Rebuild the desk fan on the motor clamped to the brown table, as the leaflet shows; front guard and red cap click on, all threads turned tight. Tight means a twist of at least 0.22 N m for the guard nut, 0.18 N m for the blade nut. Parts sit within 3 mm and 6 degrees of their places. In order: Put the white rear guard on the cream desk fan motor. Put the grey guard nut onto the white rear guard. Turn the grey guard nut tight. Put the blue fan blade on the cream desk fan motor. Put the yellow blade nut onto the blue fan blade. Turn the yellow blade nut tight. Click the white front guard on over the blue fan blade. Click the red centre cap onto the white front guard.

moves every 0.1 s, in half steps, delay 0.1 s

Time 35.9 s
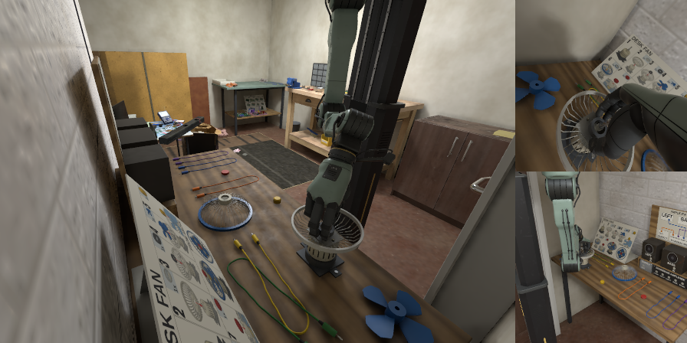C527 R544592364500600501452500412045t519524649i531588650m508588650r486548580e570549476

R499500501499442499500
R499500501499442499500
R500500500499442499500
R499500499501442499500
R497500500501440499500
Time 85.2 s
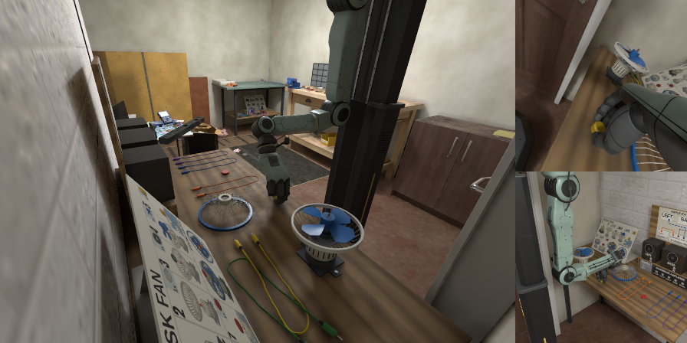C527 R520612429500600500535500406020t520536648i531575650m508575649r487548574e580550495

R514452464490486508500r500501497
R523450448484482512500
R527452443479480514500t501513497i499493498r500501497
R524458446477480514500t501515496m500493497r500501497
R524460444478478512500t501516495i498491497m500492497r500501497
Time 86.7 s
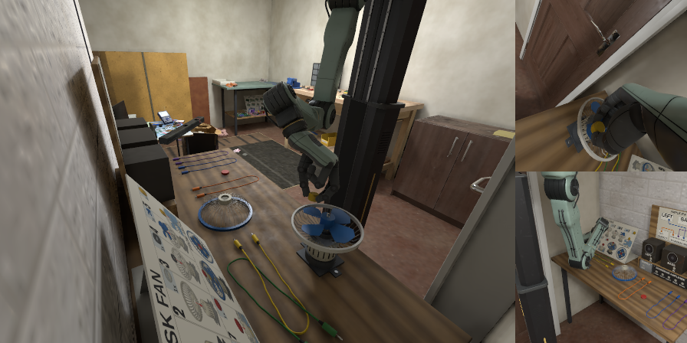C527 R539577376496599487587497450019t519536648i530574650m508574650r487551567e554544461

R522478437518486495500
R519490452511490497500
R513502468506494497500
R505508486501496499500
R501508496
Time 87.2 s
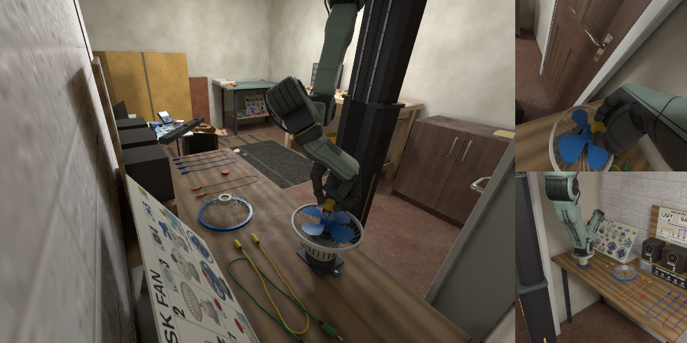C527 R544574364501600501591500459019t519536648i530574650m508574650r487551567e550537446

hold
hold
R500500500
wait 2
R499502501
R499506501
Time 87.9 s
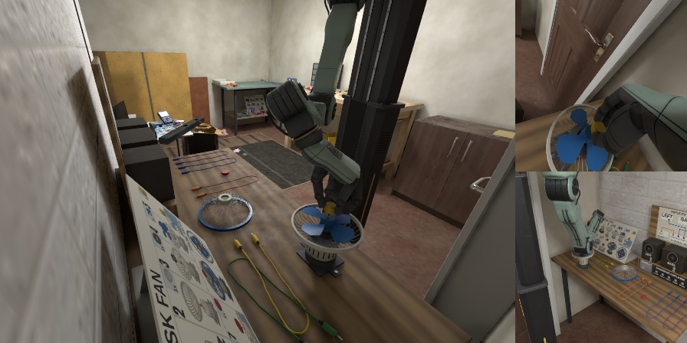C527 R544575363501600500591499460019t519536648i530574650m508574650r487551567e550537446

R499512501
R499516501
R499514501
R499508501500502500500
R499504501500512500500
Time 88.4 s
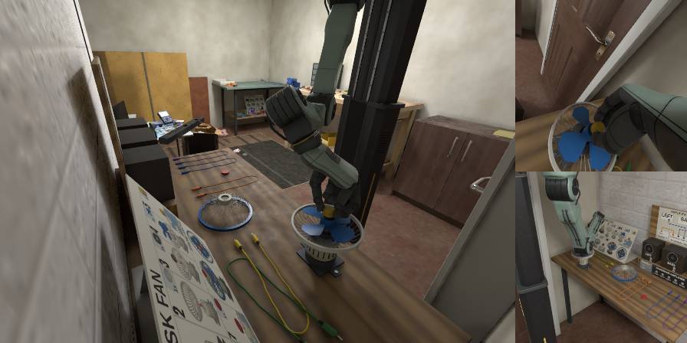C527 R544579364501600500591499459019t519536648i530574650m508574650r487551567e550538447

R500500500500526500500
R500500500500552500500
R500502500500574503500
R499500501500582503500
R499500501500580500500
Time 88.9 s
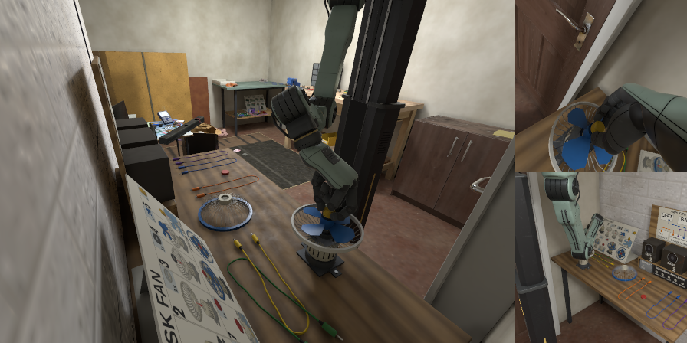C527 R544579364500600501564500423019t519536648i530574650m508574650r487551567e557544460

R500500500500576500500
R500500500499572501500
R499500501499568501500
R500500500500566503500
R500500500501566501500
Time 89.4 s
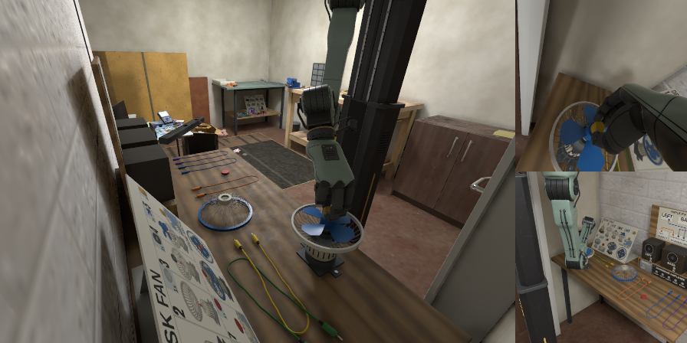C527 R544579364501600500493500400019t520536648i530574650m508574650r487551567e566548472

R499500501500564500500
R499500501500564500500
R500500500501564501500
R500500500501566501500
R500500500501568501500
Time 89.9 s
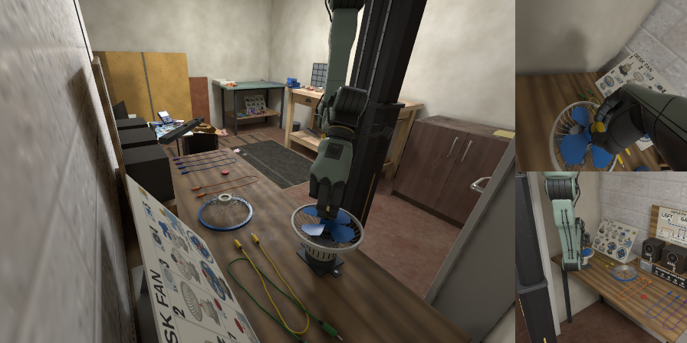C527 R544579364501600500435500424019t520536648i530574650m508574650r487551567e570548471

R499500499501570501500
R497500500501574501500
R497500500501574501500
R499500499503560500500
R500500500501540499500
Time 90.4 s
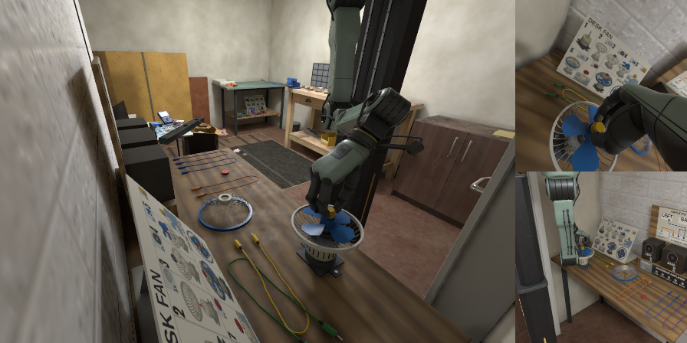C527 R544579364500600500402500479019t519536648i530574649m508574650r487551567e573544457

R499498501501520499500
hold
hold
R499500501500498500500t501514496i499494498m499494497
R499500501500494500500t500505499i500498499m500497499
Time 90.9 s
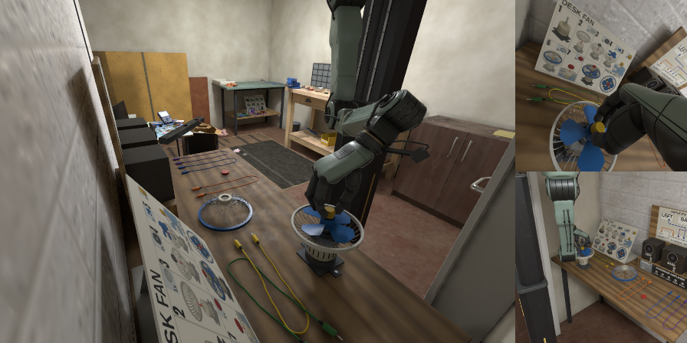C527 R544579364500600500401500488019t519535648i530574649m508574650r487551567e573544455

R501500501500486500500t500499500i500501500m500501500
R501500501499474499500
R501500501500452497500t500499500m500501500
R501502501500432500500i500501500m500501500
R501500501500424500500t500498500i500502500m500502500
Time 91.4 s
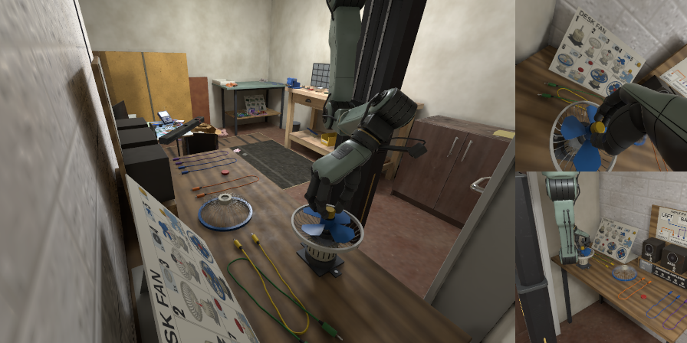C527 R544579364500600501411501454024t520533648i531576650m508576650r487551567e571547464

R500500503499428499500
R499500501497432500500t500499500m500501500
R500500500497434500500t500501500
R500500500499436499500i500499500
R499500501499436499500
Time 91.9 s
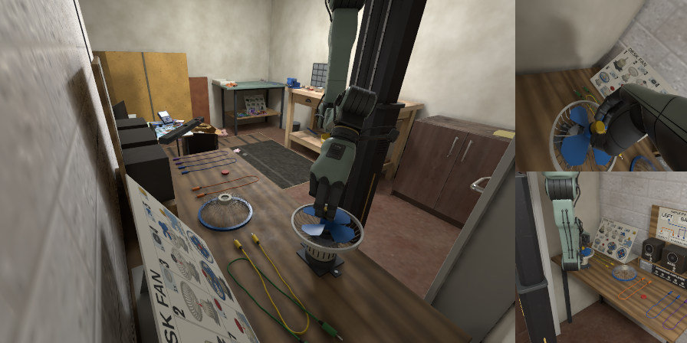C527 R544579364500600501453500412026t520533648i531578650m508577650r487551567e569549473

R499500501499436499500
R499500501500434497500
R499500501500434497500
R499500499499434499500
R499500499499430499500
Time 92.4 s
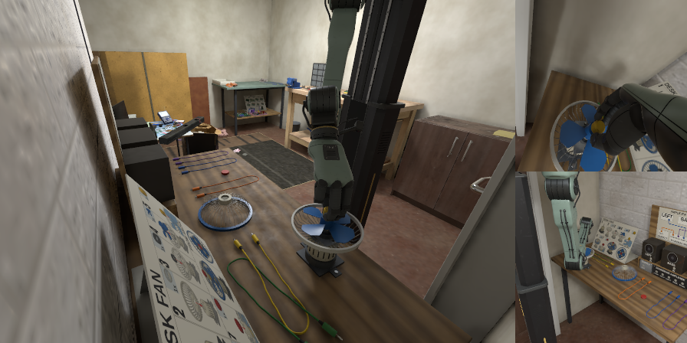C527 R544579364500600500520500402026t520533648i531578650m508578650r487551567e563547469

R497498500501426499500
R497500500501424499500
R499500499501420499500
R499500499501418499500t500501500i500499500m500498500r500497512
R499498499501436499500t500504500i499500500m500495500r500497513
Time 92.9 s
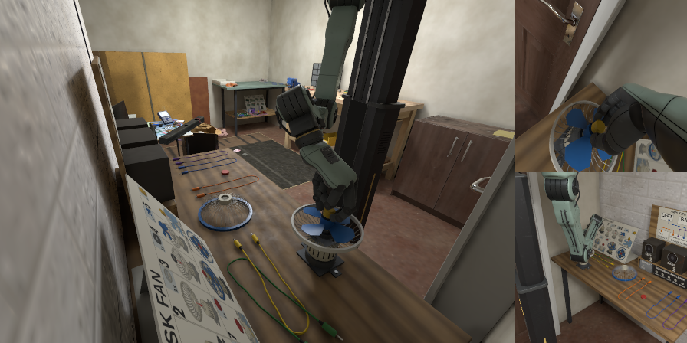C527 R543579364500600500577500436026t520533648i531578650m508578650r487551567e553541452

R497498500501460499500t500504500i500499500m500498500
R500498503503492500500t500504500i500499500m500501500
R500498503501520501500t500501500m500498499
R500500503500550500500t500506499i499495499m500494498r500500498
R500500503500574500500t501511497i499493498m500491497r500500496
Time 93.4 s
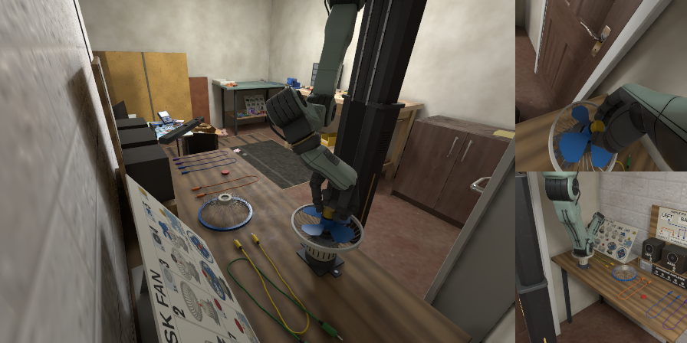C527 R543579364500600500584500446022t519536649i531578650m508577650r487548580e553541452

R502500504500582500500t502513496i499492498m500491497
R503500503500580500500t502514496i499492498m500490497r500500496
R503500503500578500500r500500497
R503500503499574501500r500500497
R503500503499568501500t503514496r500501497
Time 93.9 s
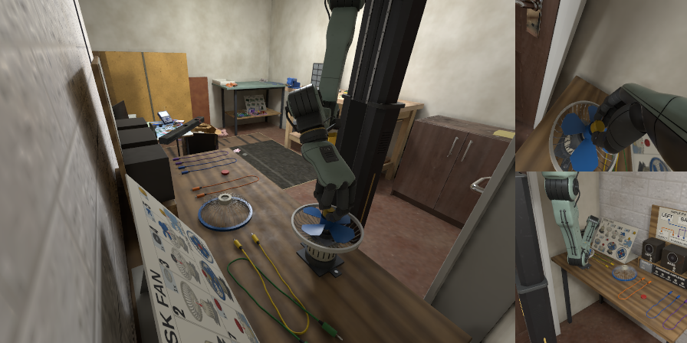C527 R543579364501600500518500402019t519537648i531576650m508574650r487548574e563547469

R503500503500566500500
R503500500501566501500r500501497
R503498500501566501500
R504498501499564501500m499492497r500501497
R503500500499564501500
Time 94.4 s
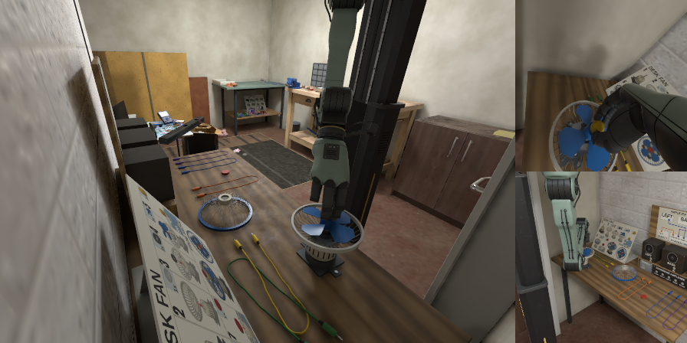C527 R544579364501600500457500410019t520537648i531576650m508574650r487550569e569549473

R503500500501566501500
R504498498501566501500r500502499
R503498497501570501500
R503498497503574500500
R503498497501576499500t502512497i499494498m500494497
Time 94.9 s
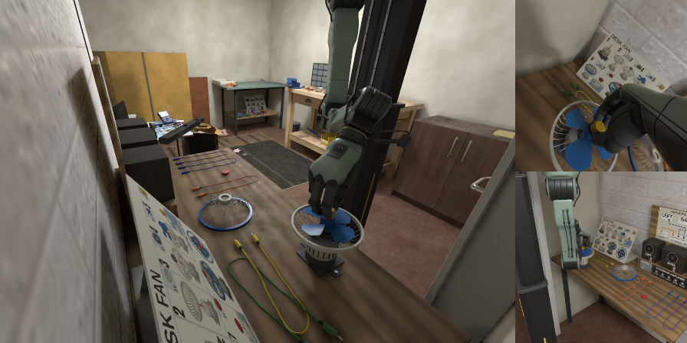C527 R544579364501600500411501455019t520537648i531576650m508574650r486552567e572547464

R503498497501562501500t501505499i499497499m500497499
R503498497501544501500t500499500i500501500m500501500
R500498497500524500500
R501498499i500501500
Rt501500500i500501500m500501500
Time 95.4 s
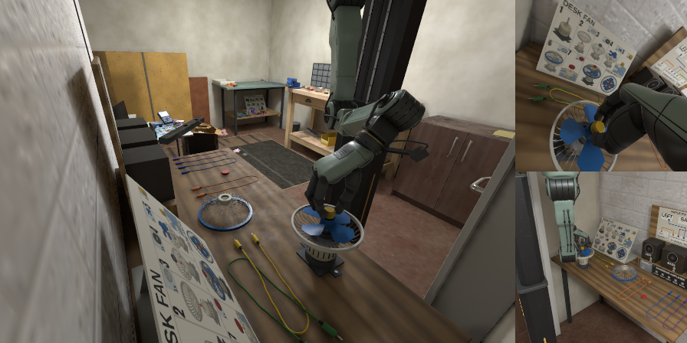C527 R544579364500600499401500489023t519535649i531578650m508575650r487552567e573544455

Rt501498500i500503500m500502500
Rt501497500m500503500
hold
R500500500500490500500t500500499i500499500
R500502500500476500500t500501500i500499500r500499502
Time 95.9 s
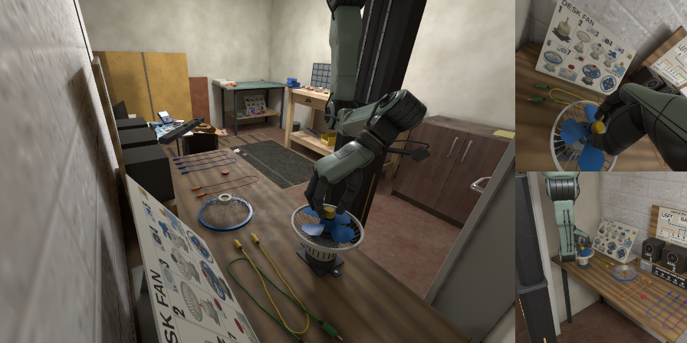C527 R544579364500600500401500485028t520532648i531580650m508579651r487552567e573544456

R499502501500454500500m500501499r500498505
R497500503500432500500r500497507
R499498504500424500500r500498508
R500498503499428499500r500499506
R499500501497432500500m501500500r500499504
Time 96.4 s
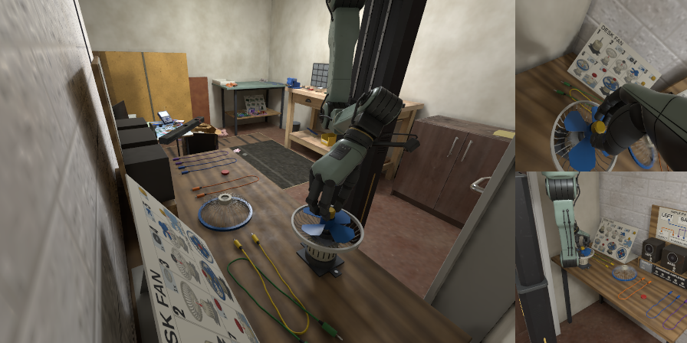C527 R544579364501600501426501433028t520533649i531579650m508580650r487549577e570548469

R497500500497434500500r500500502
R499500501499436499500r500500502
R499500501499436499500r500500501
R499500501499436499500
R497500500499436499500
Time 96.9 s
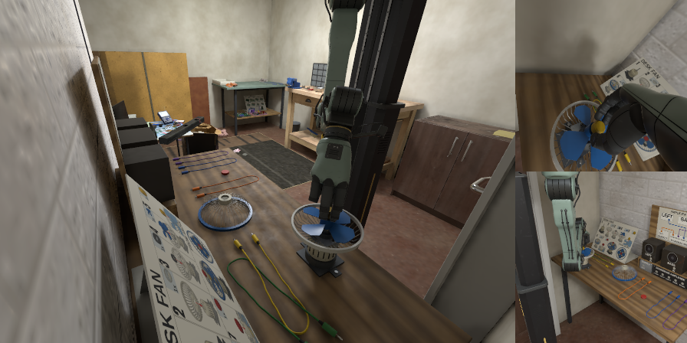C527 R544579364500600501474501404028t520533649i531579650m509580650r487548580e567549473

R497500500499434499500
R497500500501434499500
R497500500501432499500
R497500500499428499500
R499500499500426497500
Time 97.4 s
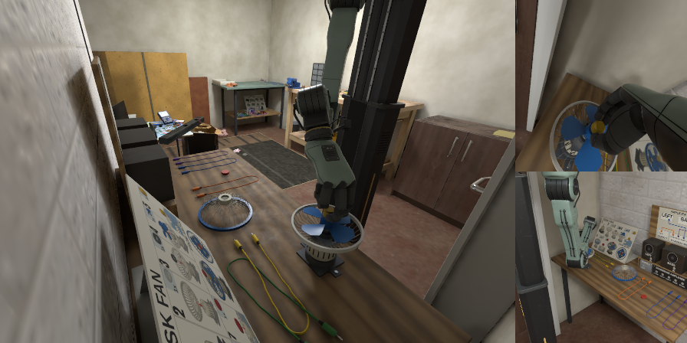C527 R544579364500600500537500407028t520533649i531579650m509580650r487548580e560546464

R499500499501422499500
R499500499501418499500i500499500
R499498499501428499500t500503500i500496500m500497500
R499498499501450499500t500505500i500495500m500495500
R500498500501482499500i500497500
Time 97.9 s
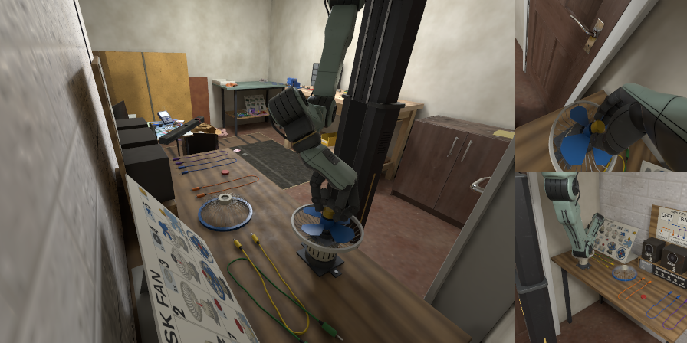C527 R543579363500600500590499456023t520535649i531578650m509577650r487548580e551538448

R500498503501512499500t499499500i499500499m500495500
R500500503500542500500t500504499i499496499m500499500
R500500503501568501500t501510497i499493498m499497498r500500497
R500500503501582501500t502516496i499491498m499495497r500500496
R500500503500582500500t502514496m499494497
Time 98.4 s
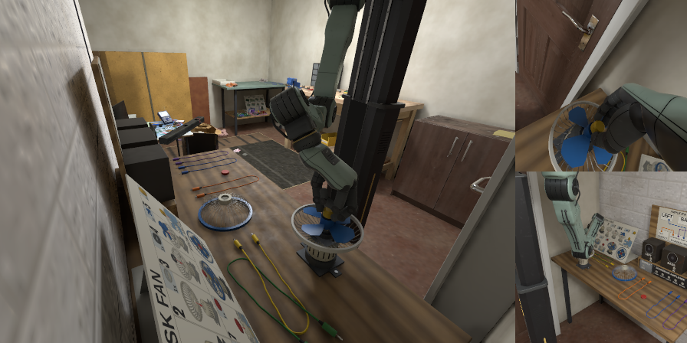C527 R543579364500600501568500427020t519537648i531576650m508576650r487548578e557544459

R501500501499578501500m500493498r500500497
R501498501499574501500r500500497
R501498501499570501500r500500497
R501500501499568501500r500501497
R501498501499566501500r500501497
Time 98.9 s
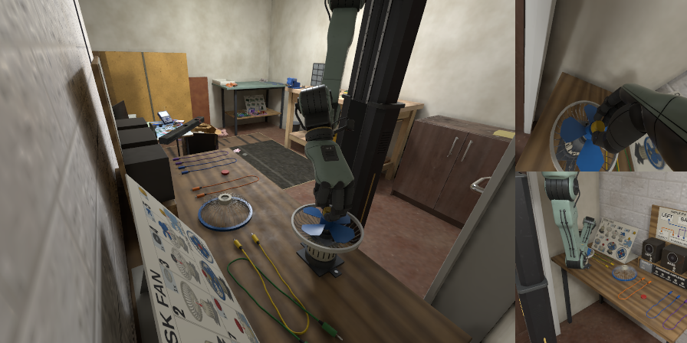C527 R544579364501600500497500400019t519537648i531576650m508575650r487549572e566548472

R503498500500566500500
R501500499501566501500t503513497r500501497
R501498499501564501500
R503498500501564501500
R501500499501566501500t503514496r500502499
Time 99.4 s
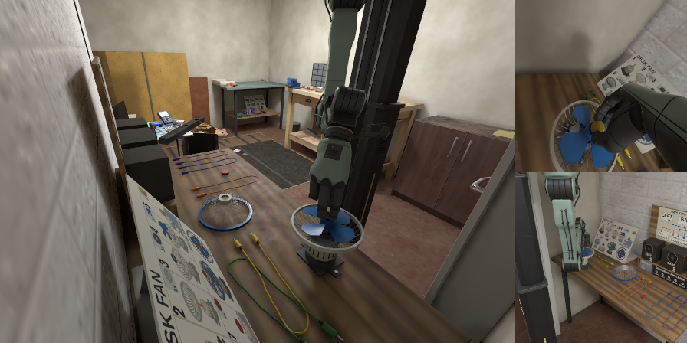C527 R544579364501600500439501421019t519537649i531576650m508575650r487550568e570548472

R501500499501568501500
R501498499501572501500
R501498499501578501500
R501498499501568501500t501507498i499496499m500497498
R501498499501548501500t499500500i500499500m500499500
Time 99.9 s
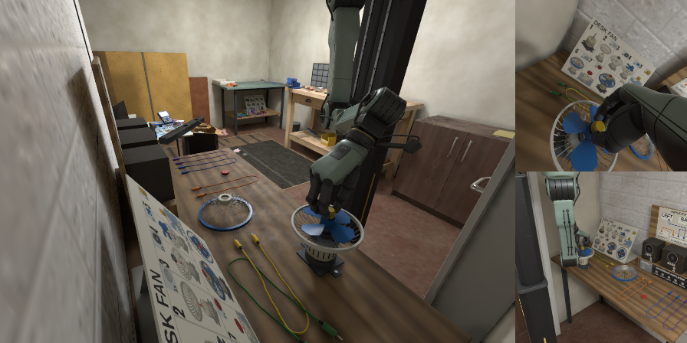C527 R544579364501600500403500476019t519537649i531576650m508575650r487552568e572545459

Rt500499500i500501500m500501500
R500498500500492500500i500501500
R500500500500464500500t501500500i500501500m500501500
R499500501500440500500t501499500i500502500m500501500
R499500501500426500500t501497500i500503500m500503500
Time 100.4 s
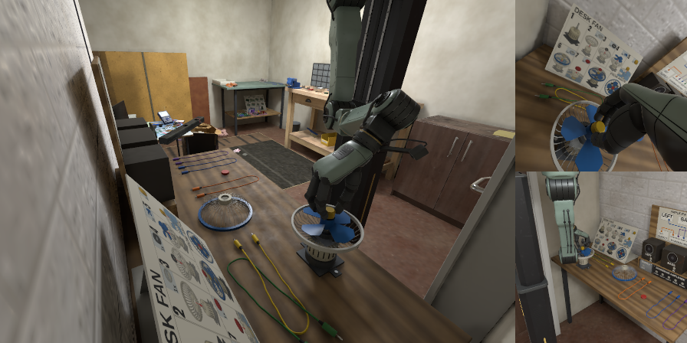C527 R544579364500600500408500460024t519535649i531577650m508577650r487552568e572546462

R500500503499426499500
R499500501499430499500m500502500r500499501
R499500501499434499500r500498505
R499500501499436499500r500497508
R499500501499436499500r500497508
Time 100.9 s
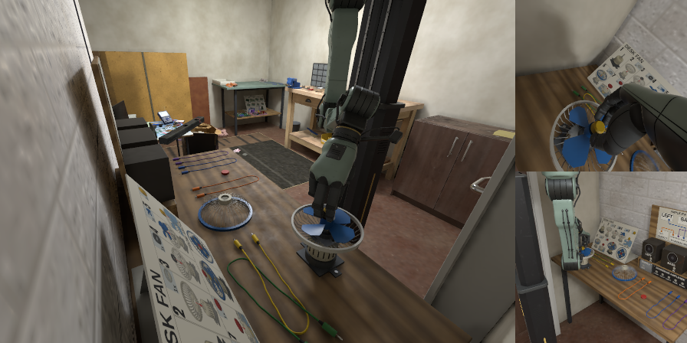C527 R544579364500600501453501412029t520532649i531580650m508580650r487550573e569549473

R499500501499436499500r500499506
R497500500499434499500r500500504
R497500500499434499500
R499502499499434499500
R499500499500434500500
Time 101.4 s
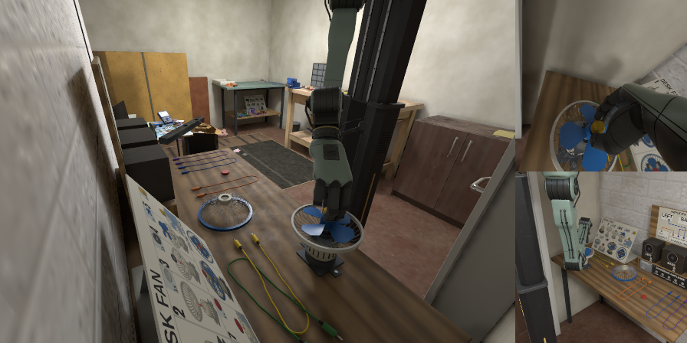C527 R544579364500600500514500401029t520532649i531580650m508580650r487549579e564548470

R499500501501430499500
R499500499501428499500
R499500499501424499500
R499500499501418499500
R499498499501424499500t500503500i500496500m500497500
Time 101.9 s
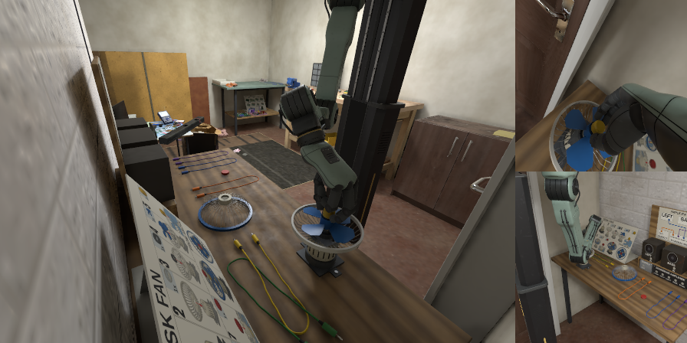C527 R543579364500600500570500429029t520532649i531580650m508580650r487549579e554542455

R499498499501444499500t500505500i500494500m500494500
R500498500501466499500i500494500
R500498503501486499500t499505500i499499500m500498500
Rt500504499i499496499m500498499
Rt500509498i499494498m500495498r500500497
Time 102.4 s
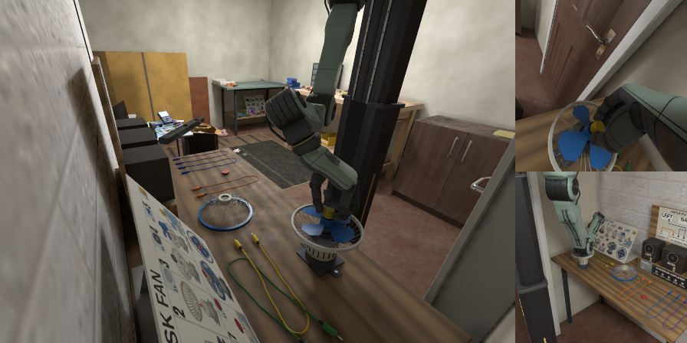C527 R543579364501600500591499459021t520536649i531577651m508576651r487549579e550538447

Rt501510497i499492498m500493497
R500500500501504501500t501512496i499491497r500500496
R499500501501518501500t501513496m499492497r500500497
R500500503500536500500t501511497m499493498r500500497
R500498503500560500500t501509498i498494499m500494498r500500497
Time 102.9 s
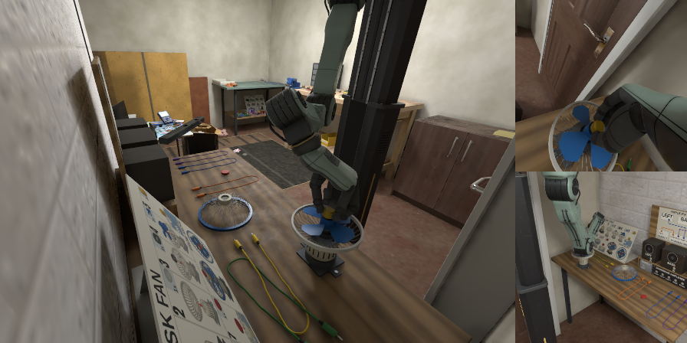C527 R543579364500600500587500451019t519537648i532575650m508575650r487549575e552540451

R500498503500578500500t502511497i498493498r500501497
R500500503500582500500t502512497m500493497r500501497
R500500503499578501500t502513496i499492497r500501497
R500498503499574501500r500501497
R501498501499570501500
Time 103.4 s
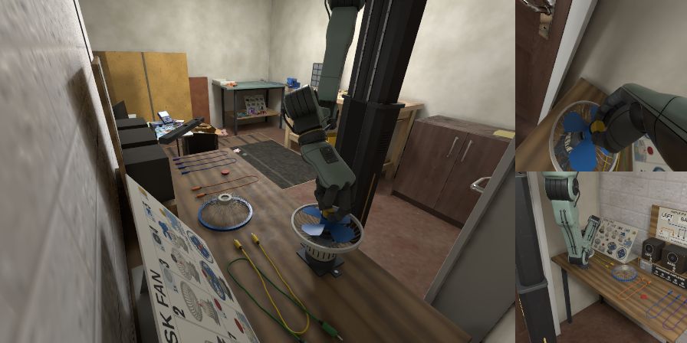C527 R543579364501600501527500404019t520537648i531576650m508575650r487550569e562547467

R501498501500568500500
R501498501500566500500r500501499
R501498501500566503500
R503498500500564503500
R503498500499564501500
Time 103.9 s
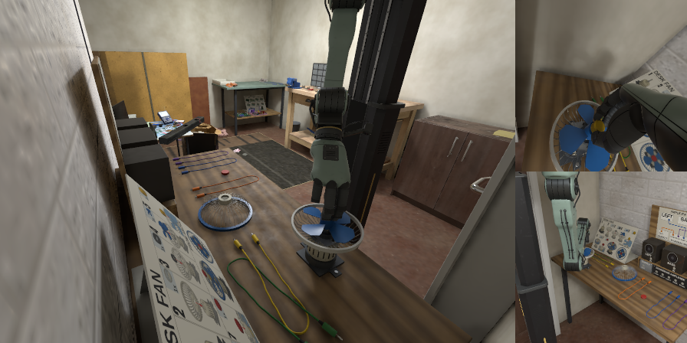C527 R544579364501600501471501404019t520537648i531575650m508575650r487551568e568549473

R503498500500566500500
R503498500500566500500
R501498499501566501500
R501498499501570501500
R501498499501576501500
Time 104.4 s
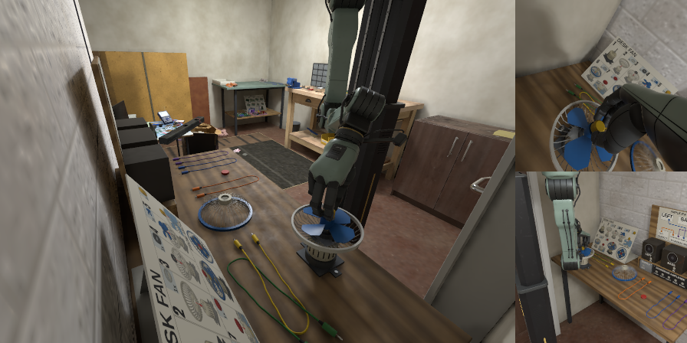C527 R544579364501600500416500446019t520537648i531575650m508575650r487552568e571547466

R503498497501574501500t501510498i499495499m500495498
R501498499501558501500t500503500i500498500m500499500
R501496499500534500500t500499500i500501500m500501500
R501498499501504499500
R500500500501474499500t501500499i500501499m500500499
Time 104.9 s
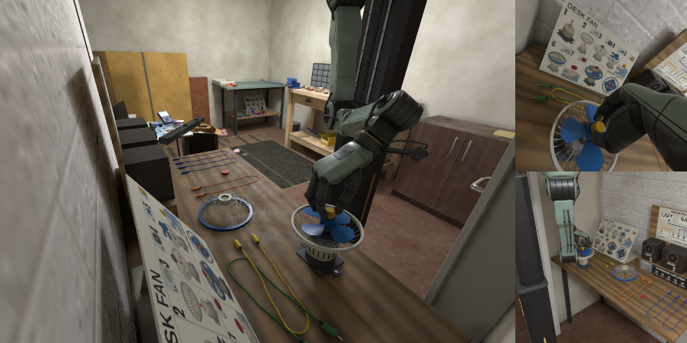C527 R544579364501600500401500484023t519535649i532577650m508577650r487552568e573544456

R500500500500448500500t501499500i500501500m500500499
R500500503500430500500t501498500i500502500m500502500
R500500503500424500500t500498500i500502500
R499500501497428500500m500502500
R499500501497432500500
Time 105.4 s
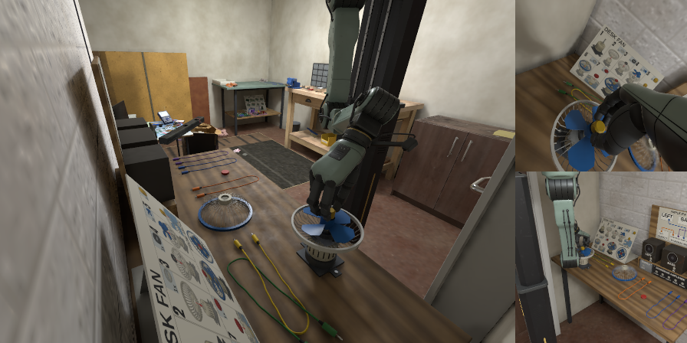C527 R544579364500600501425501434026t520533648i532579650m508578650r487552568e570548470

R499500501499434499500m500501500r500498504
R497498500499436499500i499501500r500499506
R499500501499436499500r500499506
R499500501499436499500r500499507
R497500500499438499500r500499506
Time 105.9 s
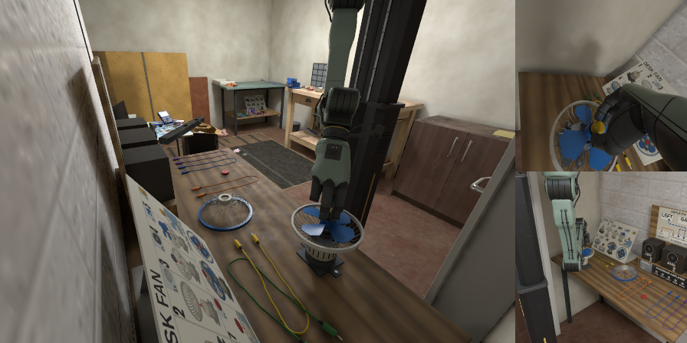C527 R544579364500600500478500402028t520533648i531580650m508579650r487550574e567549473

R497500500499438499500r500499504
R500500500501436499500r500499502
R499500499501432499500
R497500500501428499500
R497500500501426499500
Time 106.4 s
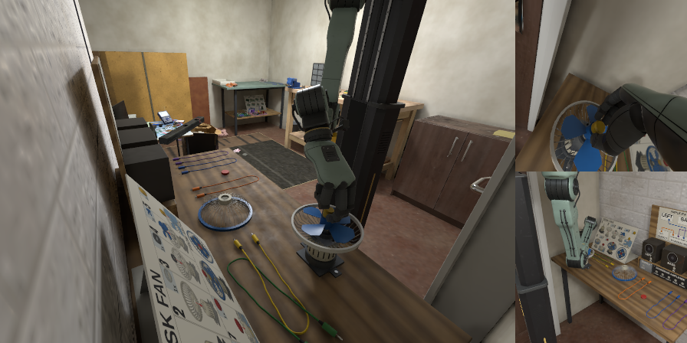C527 R543579364500600500546500411028t520533648i531580650m508579650r487548579e560546464

R499500499501422499500
R499500499501418499500m500499500
R499498499501434499500t500503500i500497500m500496500
R499498499501458499500t500504500m500495500
R501498501501488499500i500499500m500495500
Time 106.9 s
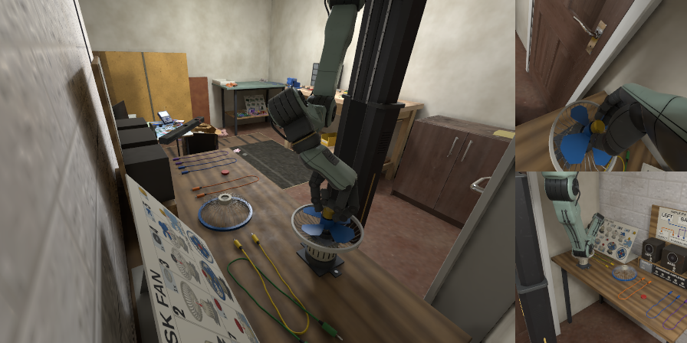C527 R543579364500600499588500453025t520534648i531579650m508577650r487548579e551538448

R500498503501516499500t500503500i500502500m501500500
R500500503501548501500i500498499m500499499
R500500503501572501500t501508498i499495499m500495498r500501497
R503500503500582500500t502512497i499492499m499492497r500500496
R503500503500580500500i499494499
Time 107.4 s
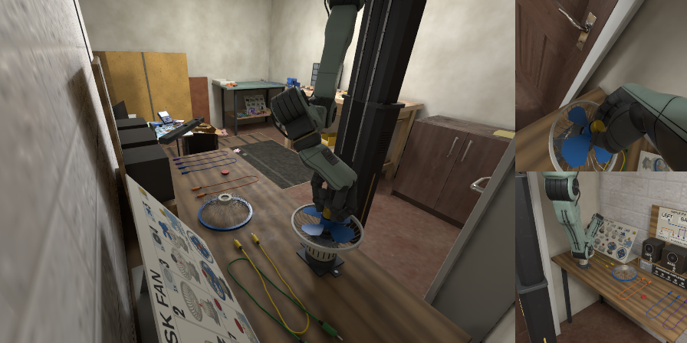C527 R543579364500600501566500425021t519537648i531578649m508576650r487549578e557544459

R503500503500576500500t502513496i499493498m500492497r500500497
R501500501499572501500r500500497
R501500501499568501500r500500497
R503498503499566501500i499494499r500501497
R503498500499564501500r500501497
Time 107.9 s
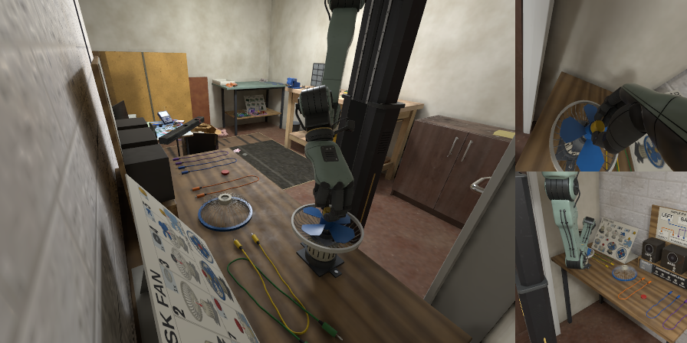C527 R543579364501600500496500400019t519537648i531577650m508575650r487549572e566548472

R503498500500564500500
R503498500500566500500r500501497
R503500500501566501500
R503498500501566501500
R503498500500566503500t503513496r500502499
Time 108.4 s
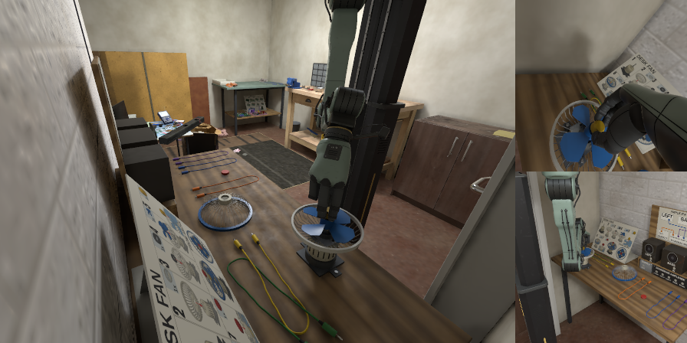C527 R544579364501600500444501417019t519537648i531576650m508575650r487550568e570548472

R503500497501568501500
R503498497500572500500
R503498497500578500500
R503498497501570501500t501507499i500497499m500496499
R501498496501550501500t499500500i500499500m500499500
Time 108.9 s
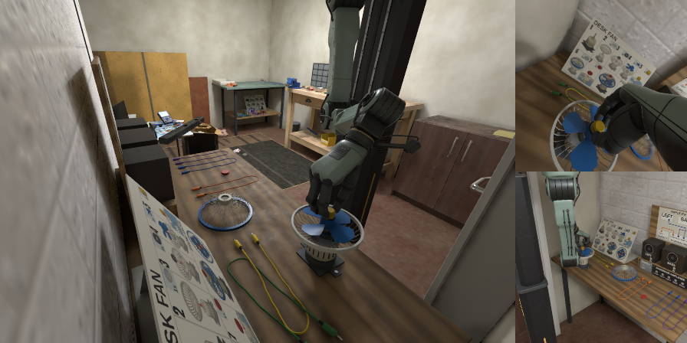C527 R544579364501600499404501470019t519537648i531576650m508575650r487552568e572545459

R500498497501528501500t500499500i500501500m500501500
R501498499500512500500
Rt502500500i500502500m500501500
Rt501499500i500502500m500501500
Rm500501499
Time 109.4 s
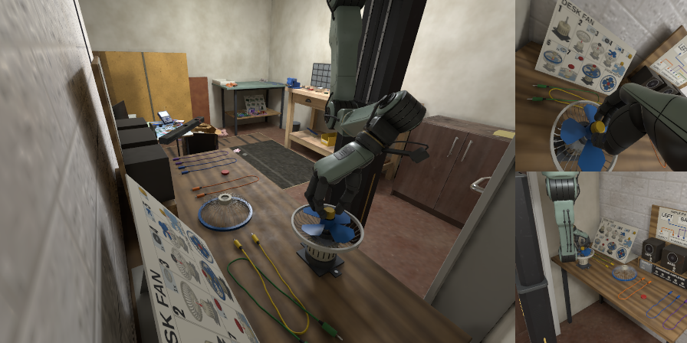C527 R544579364500600500401500489024t519535648i531578650m508577650r487552568e573544455

R500500500500494500500m500501499
R500500500500480500500
R499500501500460500500t500501500
R499500504500438500500
R500500503500426500500
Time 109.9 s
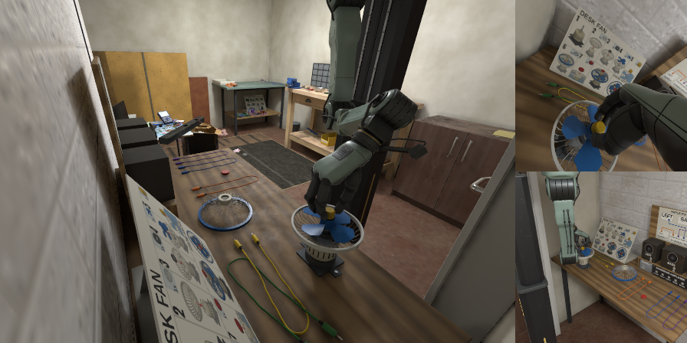C527 R544579364500600501412501453025t519535648i531579650m508578649r487552568e572546462

R499500501499428499500
R499500501499432499500m500499500
R499500501497434500500
R499502501497434500500
R499500501499436499500
